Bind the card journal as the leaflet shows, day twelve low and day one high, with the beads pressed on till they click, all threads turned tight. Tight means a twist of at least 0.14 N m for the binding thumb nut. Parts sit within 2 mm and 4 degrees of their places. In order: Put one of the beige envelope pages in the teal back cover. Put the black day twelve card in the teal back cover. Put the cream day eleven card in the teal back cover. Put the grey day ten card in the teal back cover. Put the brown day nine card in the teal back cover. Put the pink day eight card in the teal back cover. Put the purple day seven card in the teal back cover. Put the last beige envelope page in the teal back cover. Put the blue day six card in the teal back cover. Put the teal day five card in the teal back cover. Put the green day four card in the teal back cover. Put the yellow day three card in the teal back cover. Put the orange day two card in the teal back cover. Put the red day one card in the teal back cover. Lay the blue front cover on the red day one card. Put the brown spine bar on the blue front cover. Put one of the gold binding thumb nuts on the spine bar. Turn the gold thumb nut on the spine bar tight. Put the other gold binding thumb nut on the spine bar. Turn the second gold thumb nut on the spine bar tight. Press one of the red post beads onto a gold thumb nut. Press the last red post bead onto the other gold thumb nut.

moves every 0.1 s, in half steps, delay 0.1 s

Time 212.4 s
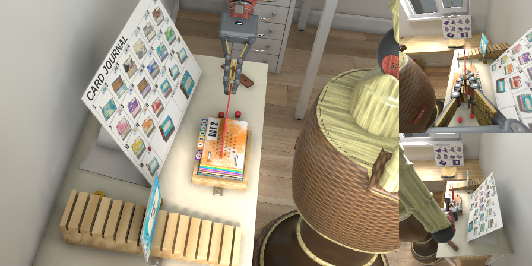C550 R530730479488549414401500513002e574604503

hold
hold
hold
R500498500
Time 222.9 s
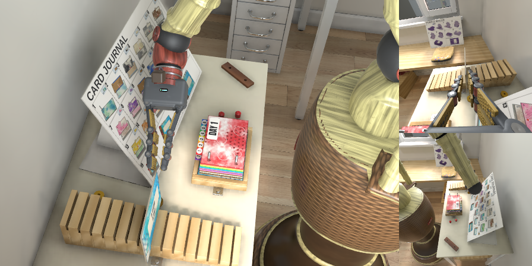C550 R489732420493550413401508513013e550610470

R502506484
hold
hold
R504496501500500500487
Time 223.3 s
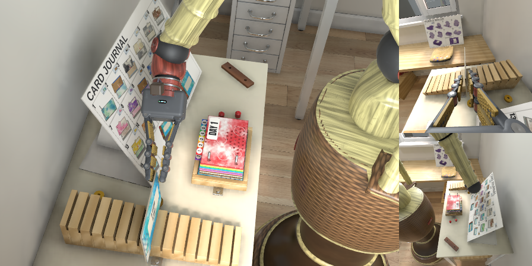C550 R489734417492550413401508513013e549611469

hold
R502496500
hold
hold
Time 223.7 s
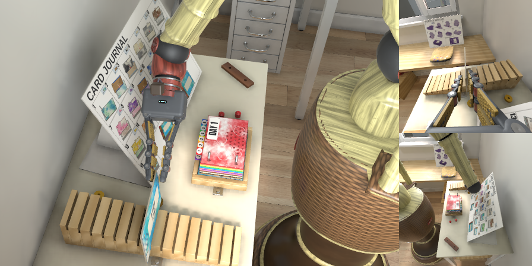C550 R489734417493550413401508513013e549611469

hold
hold
hold
hold
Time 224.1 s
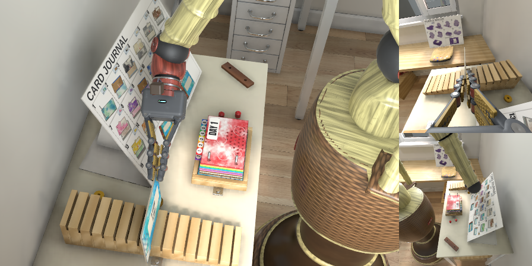C550 R489734417493550413401507513002e549611469

hold
hold
R504478507
R508458518
R523440539500500500500
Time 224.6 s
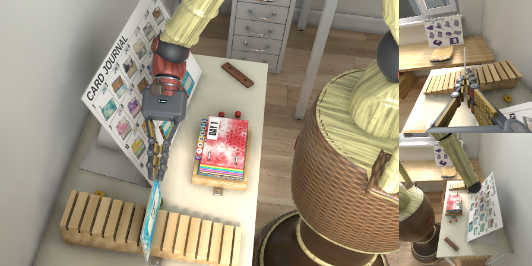C550 R489732418492550414401507513002e552608470

R539436556
R553438574500500502500
R563444584
R567456592500498502500
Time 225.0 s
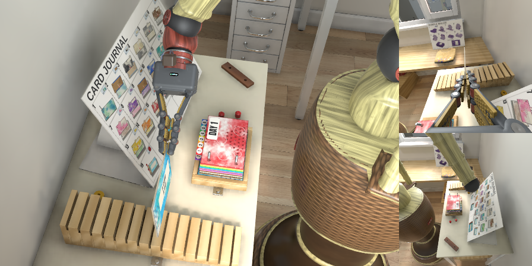C550 R498720431491550414401506514002e564599475

R571468593
R573484595500498502500
R572496599500498502500
R572504599500498502500
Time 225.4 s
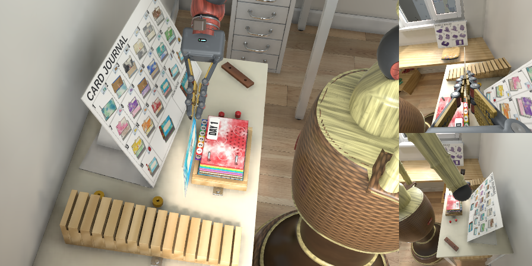C550 R512715450490549414401504514002e574595484

R570510598501496502500
R564524595501496504500
R556534589501498504500
R542542571
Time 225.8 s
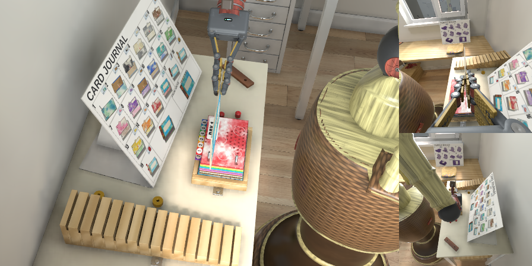C550 R526718470489549414401501513002e577598495

R527544548501498502500
R515536522
R506522508502500500510
R502510499502500500507
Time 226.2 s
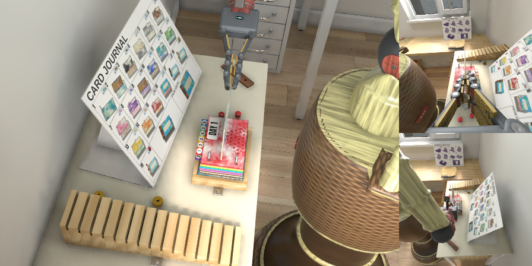C550 R531727480489549413401500513002e576603502

Re503508495
hold
hold
hold
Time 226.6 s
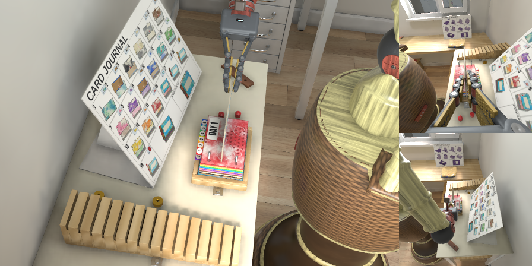C550 R531728479489549414401500513013e576603502

R502498500498500501500
R502506500483500502500
R502516500466500504500
R501526502451500506500
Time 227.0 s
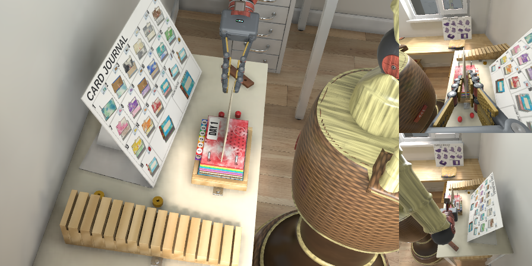C550 R531729479488543410401500513013e572610508

R503530505447500507500
R504526501451502506500
R504518499462502505500
R505510497474502504500
